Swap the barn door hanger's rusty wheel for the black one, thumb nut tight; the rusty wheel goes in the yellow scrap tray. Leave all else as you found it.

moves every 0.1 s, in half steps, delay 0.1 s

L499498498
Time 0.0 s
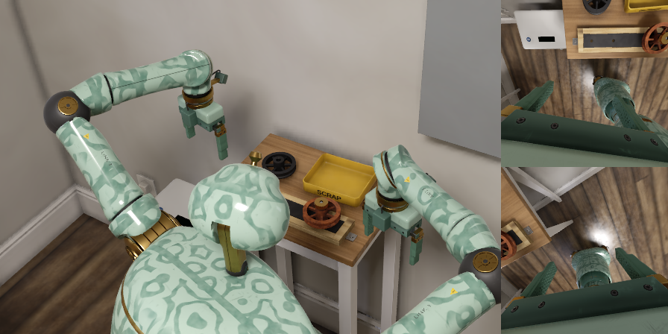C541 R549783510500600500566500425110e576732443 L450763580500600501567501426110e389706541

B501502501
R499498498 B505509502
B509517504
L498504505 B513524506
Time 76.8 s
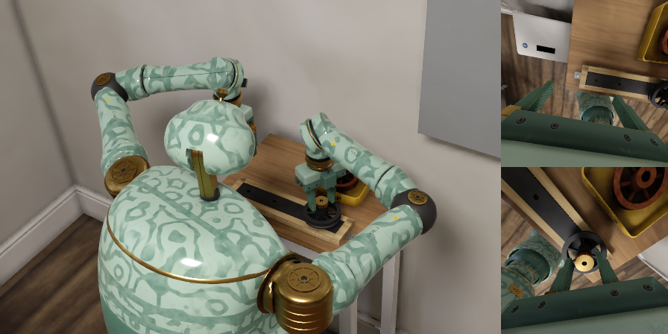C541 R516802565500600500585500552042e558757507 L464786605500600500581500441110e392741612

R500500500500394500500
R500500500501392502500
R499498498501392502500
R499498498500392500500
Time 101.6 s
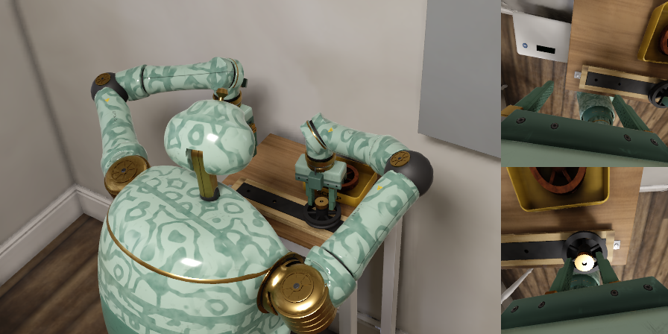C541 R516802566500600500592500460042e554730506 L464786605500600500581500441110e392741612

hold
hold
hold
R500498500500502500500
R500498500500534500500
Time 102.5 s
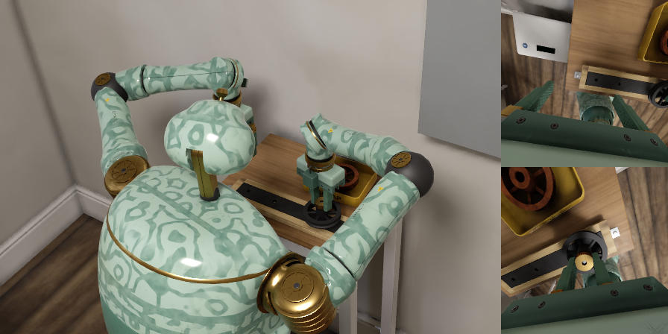C541 R516802566500600500561500421029e555731506 L464786605500600500581500441110e392741612

R501500497499608498500
R501500497499608498500e506516499
R501500497497610499500
R501500497497610499500
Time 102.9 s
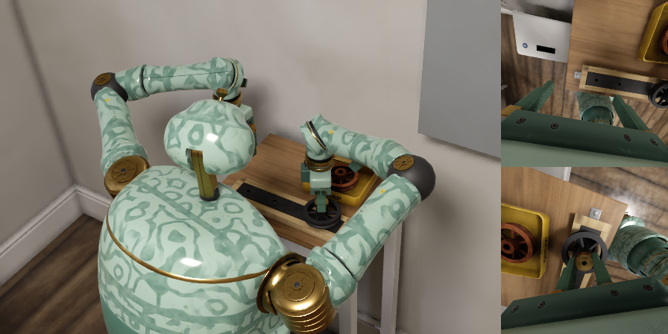C541 R516803566500600501483501401029e556734506 L464786605500600500581500441110e392741612

R501500497497608499500
R500500496497608499500
R500500496498610501500
R500500496498610501500
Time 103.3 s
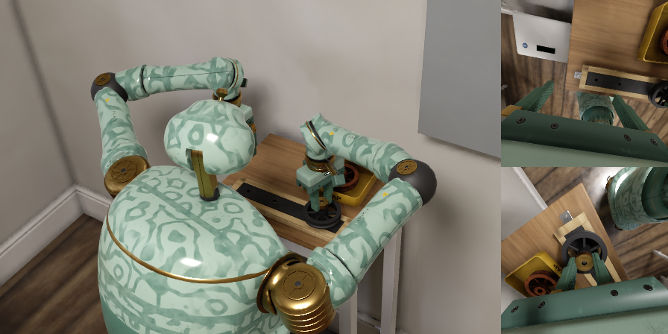C541 R516803566500600500415500447029e557737506 L464786605500600500581500441110e392741612

R500500496497608499500
R500500496497608499500
R498500496498608501500
R498500496498608501500
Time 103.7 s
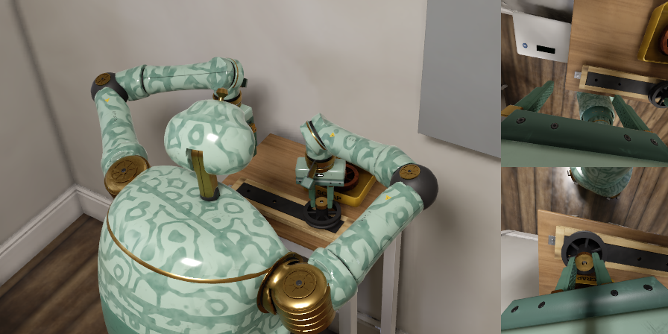C541 R516803566500600500404500528029e557740506 L464786605500600500581500441110e392741612

R498500496498608501500
R498500496498608501500e504528500
R498500496498608501500
R498500496498610501500
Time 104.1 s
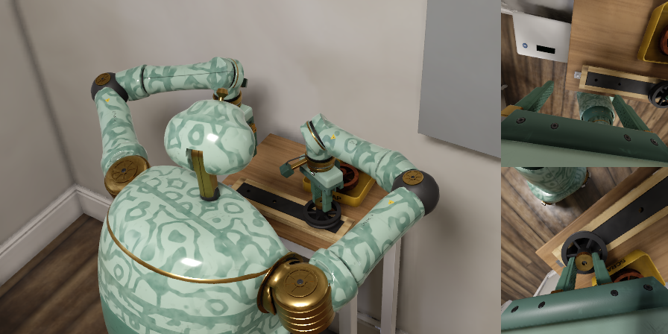C541 R516803566500600501456500590029e558744506 L464786605500600500581500441110e392741612

R498500496498610501500
R499500498498608501500
R497500499498608501500
R497500499498608501500
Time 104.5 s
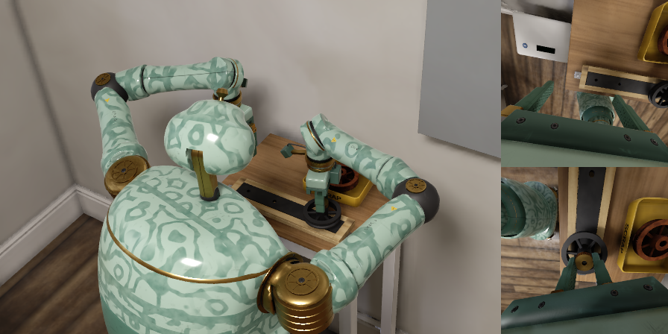C541 R516803565500600500537500593029e559749506 L464786605500600500581500441110e392741612

R499500498500606500500
R499500498500574500500
R499500498498532501500
hold
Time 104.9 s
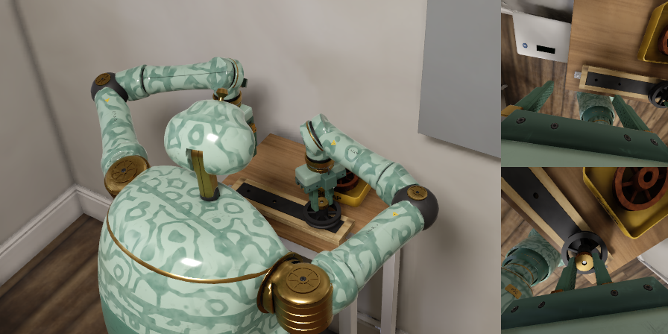C541 R516803565500600500590500544029e559754506 L464786605500600500581500441110e392741612

hold
hold
R499500498500498500513
hold
hold
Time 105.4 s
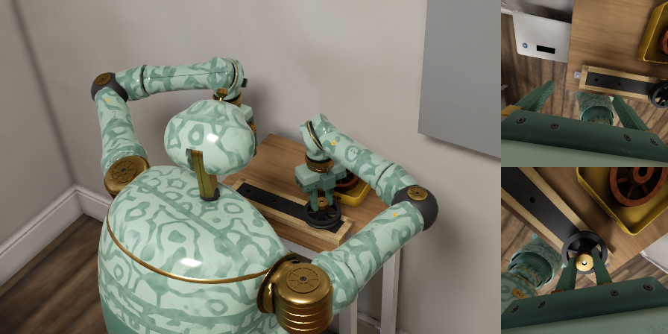C541 R516803565500600500591500541031e558754506 L464786605500600500581500441110e392741612

hold
hold
R498498501500468500500
R500498500500422500500
R499498498500398500500
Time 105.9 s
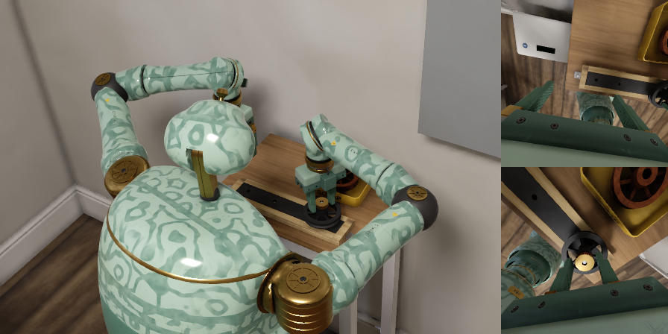C541 R516803565500600500586500551042e558753507 L464786605500600500581500441110e392741612

R499498498500392500500
R500498500500390500500
R500498500501392502500
R499498498501392502500
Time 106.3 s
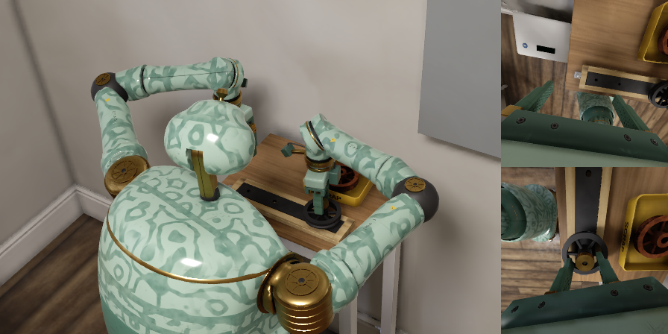C541 R516803565500600500522500598042e558747506 L464786605500600500581500441110e392741612

R499500498500392500500
R500498500500392500500
R500498500500392500500
R499498498500392500500
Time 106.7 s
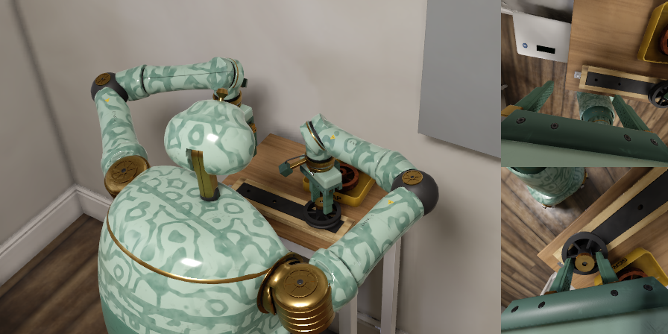C541 R516803565500600500443500582042e558742506 L464786605500600500581500441110e392741612

R499498498501392502500
R499500498501392502500
R499500498501392502500
R500498500500392500500
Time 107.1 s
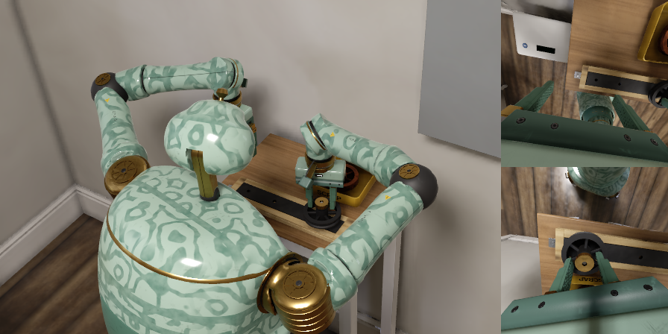C541 R516803565500600500401500512042e557739506 L464786605500600500581500441110e392741612

R500498500500392500500
R499498498501392502500
R499498498501390502500
R499500498501390502500
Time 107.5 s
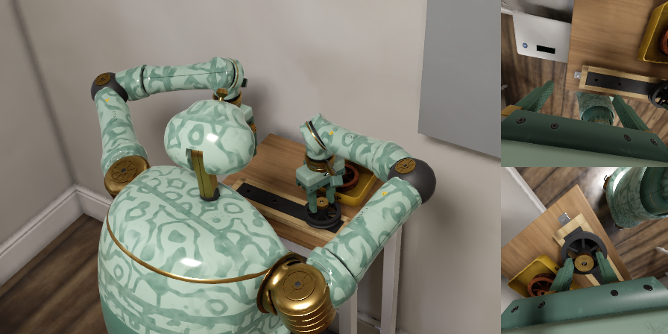C541 R516803565500600500424500435042e556735506 L464786605500600500581500441110e392741612

R500498500501392502500
R500498500500392500500
R500500500502392499500
R499498498501392502500
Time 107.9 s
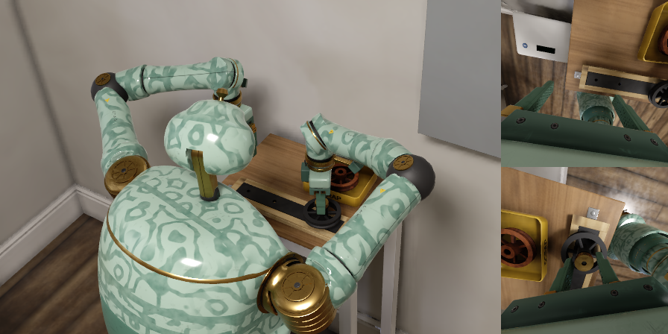C541 R516803565500600500498500400042e555733506 L464786605500600500581500441110e392741612

R499498498501392502500
R500500500500392500500
R500500500500392500500
R499498498500426500500
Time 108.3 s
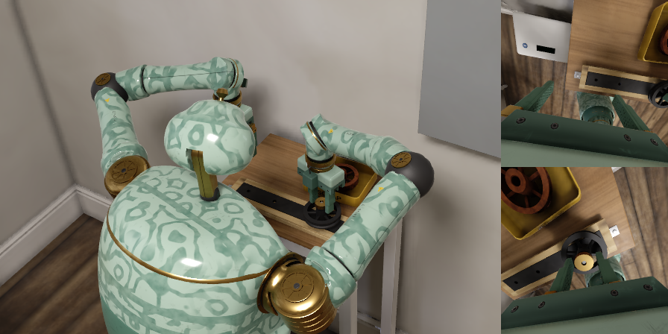C541 R516803565500600500573500432042e554731506 L464786605500600500581500441110e392741612

R501498497500470500500
hold
hold
R497498499500502500460
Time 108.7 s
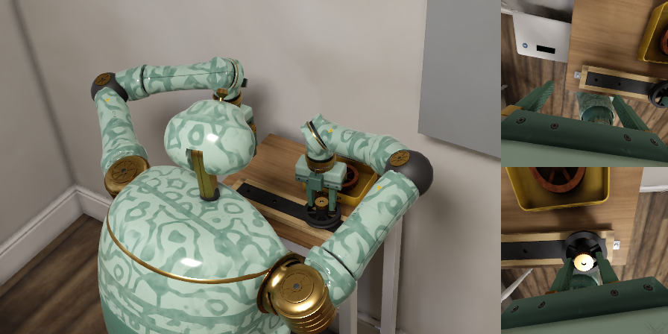C541 R516803565500600500592500460042e554730506 L464786605500600500581500441110e392741612

R497498499500500500460
R500498500500500500466
hold
R500500500500502500500
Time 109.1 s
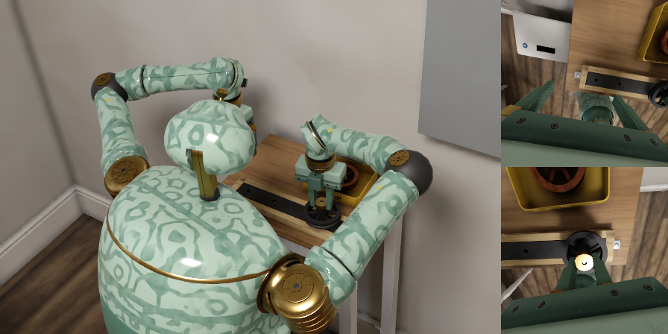C541 R516803565500600500592500460029e554730506 L464786605500600500581500441110e392741612

R500498500500534500500
R500498500500578500500
R500498500499602498500
R502498499499608498500e506514499
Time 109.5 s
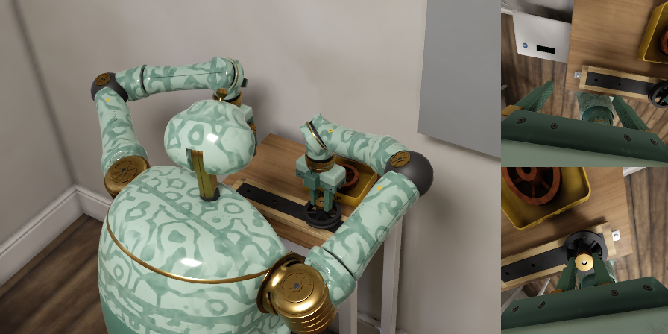C541 R516803565500600500569500428029e554731506 L464786605500600500581500441110e392741612

R502498499499608498500
R502498499499608498500
R501498497499608498500
R501498497497610499500
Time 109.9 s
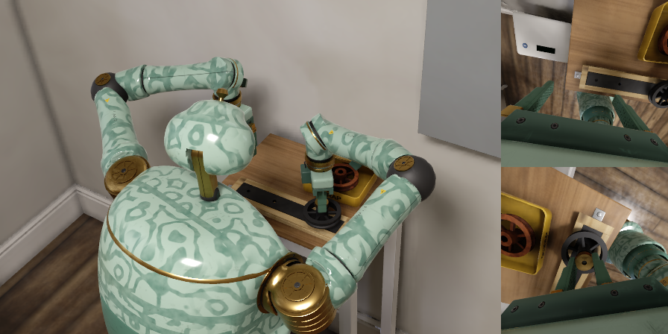C541 R516803566500600501493501400029e556734506 L464786605500600500581500441110e392741612

R501498497497610499500
R501498497497608499500
R500500496497608499500
R500500496497608499500
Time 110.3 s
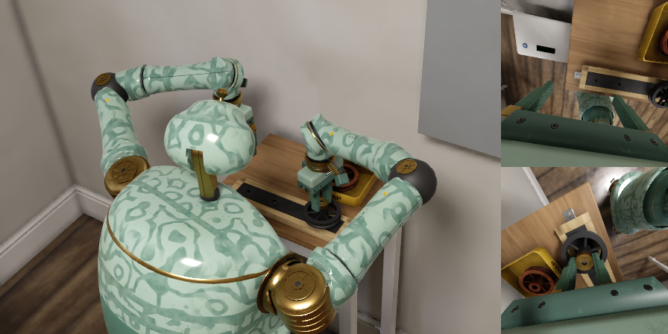C541 R516803566500600501421500438029e556736506 L464786605500600500581500441110e392741612

R500500496497608499500
R500500496498610501500
R500500496498610501500
R500500496496606502500
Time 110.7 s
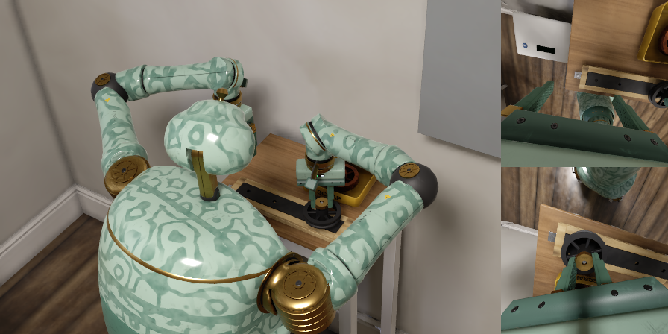C541 R516803566500600501402500518029e557738506 L464786605500600500581500441110e392741612

R498500496498590501500
R498500496498564501500e503518501
R498500496498548501500
R498500496498546501500
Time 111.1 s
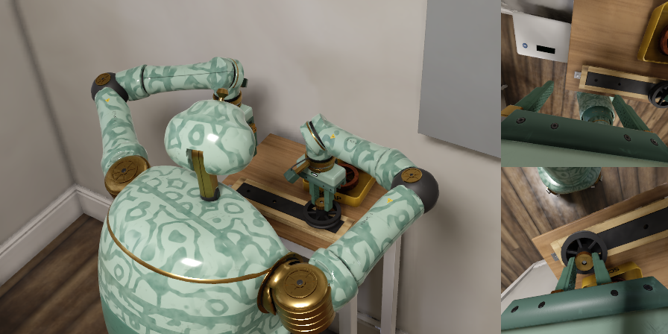C541 R516803566500600501429500571029e558742506 L464786605500600500581500441110e392741612

R498500496498546501500
R498500496498544501500
R498500496498546501500
R498500496498546501500
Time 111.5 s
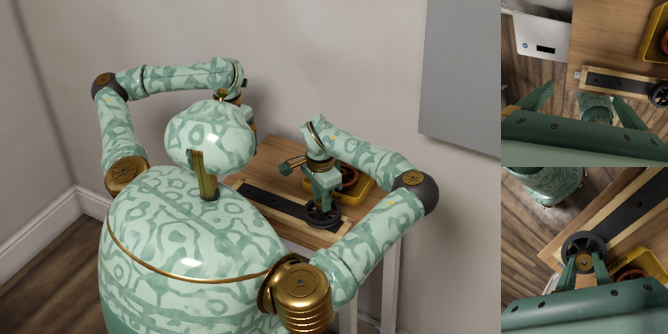C541 R516803566500600500457500590029e558743506 L464786605500600500581500441110e392741612

R498500496498536501500
R499500498498526501500
R500498500500496500500
hold
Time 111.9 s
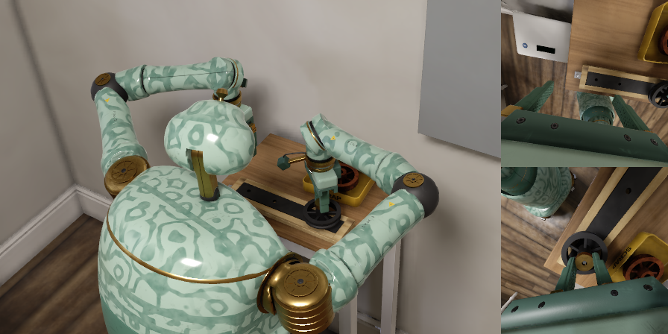C541 R516803565500600500477500597029e558745506 L464786605500600500581500441110e392741612

hold
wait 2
R499498498500500500521
hold
hold
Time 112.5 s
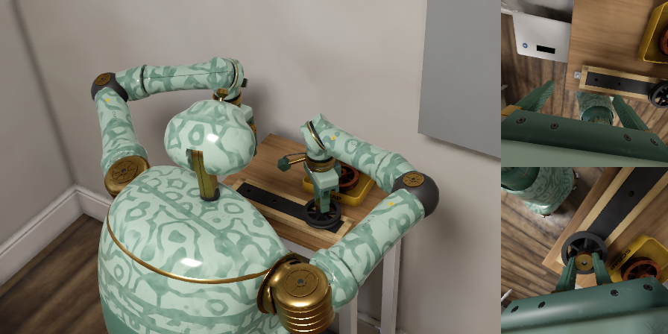C541 R516803565500600500472500596034e558744506 L464786605500600500581500441110e392741612

hold
R500496500502500499510
R500480500
R499460498500500500510
